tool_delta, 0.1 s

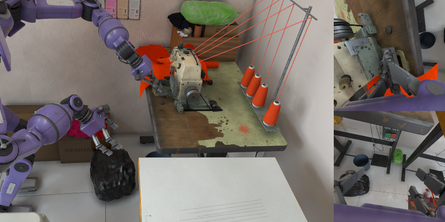R -115 937 972, 68 73 8, 12 0 -99, 128. L 56 840 1262, 68 73 5, -73 68 -5, 0. Camera 1640, 7 62 79, 99 -11 0

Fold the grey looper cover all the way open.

R500500501 L500504503499500500500
